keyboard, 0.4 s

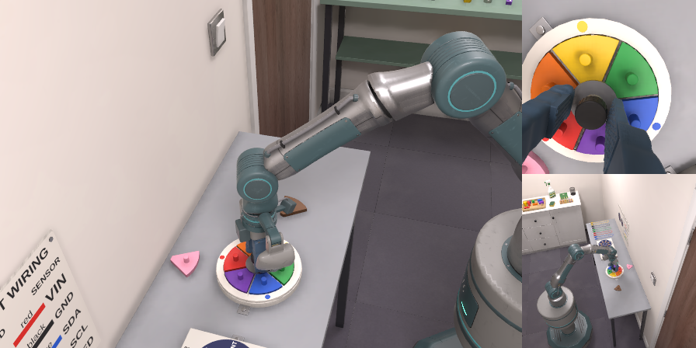R -37 865 713, -1 100 0, 32 1 -95, 39. Camera 910, -3 65 76, 100 4 0

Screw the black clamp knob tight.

> d10 w12 q51
